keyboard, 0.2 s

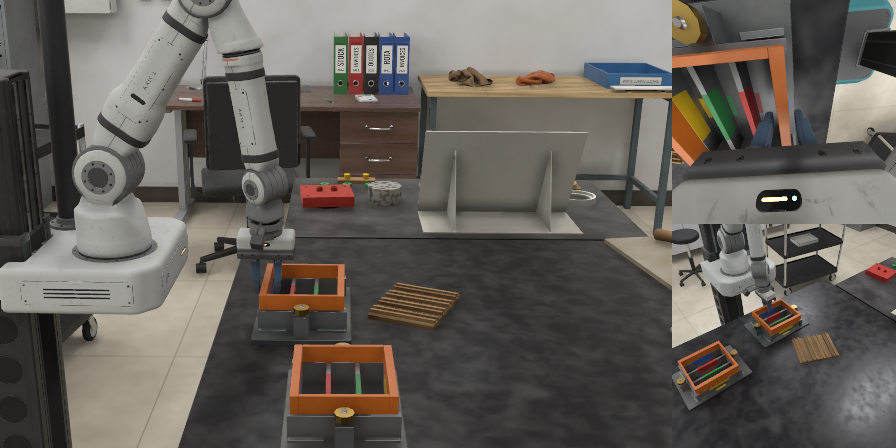R -135 654 1621, -1 99 13, -100 -1 1, 29. Base. Camera 719, 0 31 95, 100 -1 0

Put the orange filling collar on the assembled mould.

> d2 r25 k3 z40
